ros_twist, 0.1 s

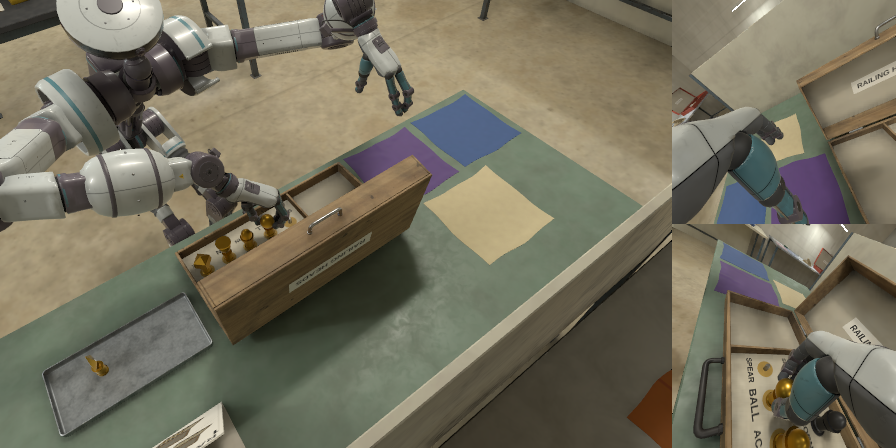R 668 -14 77, 2 -1 -100, 74 68 0, 29, tips 22 33 153, 30 81 154, 6 83 154. L 752 369 308, 0 0 -100, -100 0 0, 119, tips 22 14 152, 30 -130 154, 6 -130 154. Base. Camera 1358 -429 1056, -43 43 -79, 74 67 -4

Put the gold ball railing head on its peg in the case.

right_twist: {linear: {x: 0.002, y: 0.000, z: -0.007}, angular: {x: 0.00, y: 0.00, z: 0.00}}
right_gripper: {position: 0.014}
right_thumb: {thumb_x: 0.000, thumb_y: 0.000, thumb_z: 0.000}
right_index: {index_x: 0.000, index_y: 0.000, index_z: 0.000}
right_middle: {middle_x: 0.000, middle_y: 0.000, middle_z: 0.000}
left_twist: {linear: {x: 0.000, y: 0.000, z: 0.000}, angular: {x: 0.00, y: 0.00, z: 0.00}}
left_gripper: {position: 0.119}
left_thumb: {thumb_x: 0.000, thumb_y: 0.000, thumb_z: 0.000}
left_index: {index_x: 0.000, index_y: 0.000, index_z: 0.000}
left_middle: {middle_x: 0.000, middle_y: 0.000, middle_z: 0.000}
cmd_vel: {linear: {x: 0.000, y: 0.000}, angular: {z: 0.00}}
